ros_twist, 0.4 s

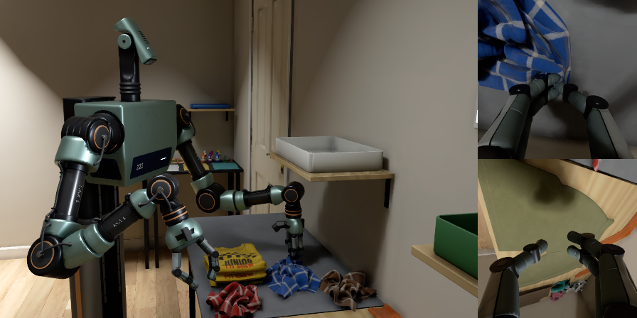R 443 -300 950, 42 1 -91, 64 71 30, 28, tips 0 -23 146, 12 22 147, -12 22 147. L 534 268 797, 2 3 -100, -65 76 1, 0, tips 0 6 146, 12 -4 148, -12 -3 147. Base. Camera 855 -1155 1413, -35 92 -18, 94 35 1

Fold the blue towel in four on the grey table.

right_twist: {linear: {x: -0.002, y: 0.003, z: 0.002}, angular: {x: 0.00, y: 0.00, z: 0.00}}
right_gripper: {position: 0.028}
right_thumb: {thumb_x: 0.000, thumb_y: 0.000, thumb_z: 0.000}
right_index: {index_x: 0.000, index_y: 0.000, index_z: 0.000}
right_middle: {middle_x: 0.000, middle_y: 0.000, middle_z: 0.000}
left_twist: {linear: {x: -0.002, y: 0.002, z: 0.000}, angular: {x: 0.00, y: 0.00, z: 0.00}}
left_gripper: {position: 0.000}
left_thumb: {thumb_x: 0.000, thumb_y: 0.000, thumb_z: 0.000}
left_index: {index_x: 0.000, index_y: 0.000, index_z: 0.000}
left_middle: {middle_x: 0.000, middle_y: 0.000, middle_z: 0.000}
cmd_vel: {linear: {x: -0.149, y: 0.222}, angular: {z: -0.007}}
